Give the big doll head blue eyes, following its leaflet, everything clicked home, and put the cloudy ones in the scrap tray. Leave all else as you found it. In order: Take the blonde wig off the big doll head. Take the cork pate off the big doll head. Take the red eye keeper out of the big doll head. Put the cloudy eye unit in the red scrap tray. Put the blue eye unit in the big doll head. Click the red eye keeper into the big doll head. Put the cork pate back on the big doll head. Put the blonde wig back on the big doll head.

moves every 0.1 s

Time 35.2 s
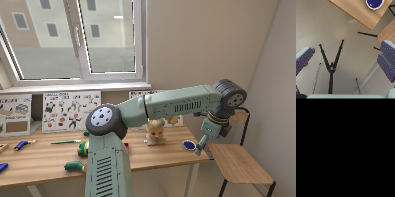C523 R560590344502598520577486562120e471550322 E492523

R500500500500500500496
R497498505501502501500
R492494513502504502487
R485489524503507503500
R479485534505510505487
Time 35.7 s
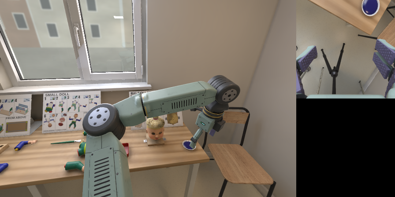C523 R556586351500597523582487555106e470549321 E492523

R475484540507512506500
R472484543507513506483
R470485544508514506500
R469486543508514506486
R467488544509514506500
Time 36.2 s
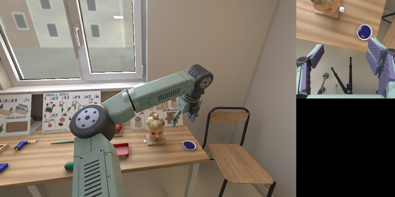C523 R540578374497593536594491532081e464548318 E492523

R466490543509514505483
R463493543509514505500e480509494
R462496541509514505487e479512494
R462500539509513504500
R461503539509513504488
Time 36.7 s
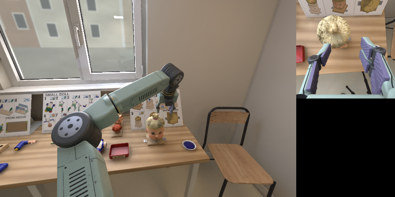C523 R523576393499587548600496509058e454552314 E492523

R464509538509512503500
R472515537507510502500
R481518531505507502500
R492517522
R499512512
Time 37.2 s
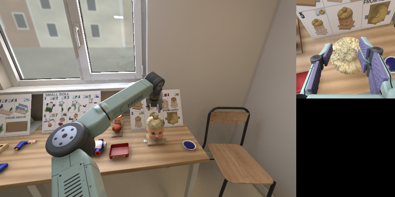C523 R510583411504582557600500493052e448560314 E492523

R502505504
hold
hold
R500501500
R503505497
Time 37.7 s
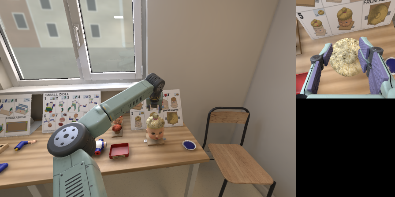C523 R510584412504582557600500493052e448561314 E492523

R505511494
R505516493
R504519495
R503517497
R501513499
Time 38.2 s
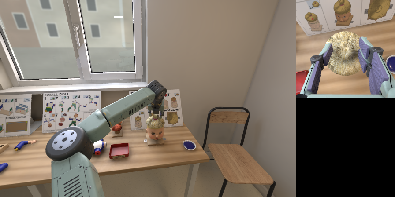C523 R512593409504582557600500493052e446564314 E492523

R500508499
R500503500
hold
R500500500500500500460
R500500500500500500460
R500499500500500500460
